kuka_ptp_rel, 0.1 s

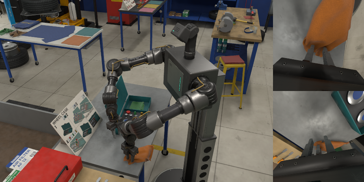R joints 81 12 -114 84 -56 1 43, 499 -72 957, -8 15 -98, -87 -49 -1, 36. L joints 72 4 -123 79 -53 -12 21, 450 71 856, 0 -1 -100, -56 83 -1, 29. Torso joints 933. Base. Camera 734 1236 2168, -23 -81 -54, -96 29 -2

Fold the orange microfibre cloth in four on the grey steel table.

R: PTP_REL {A1 -0.01, A2 -0.03, A3 -0.01, A4 -0.08, A5 0.00, A6 0.04, A7 -0.03}
L: PTP_REL {A1 0.03, A2 -0.35, A3 0.11, A4 -1.05, A5 0.00, A6 0.67, A7 -0.55}
L: GRIP(35.1)
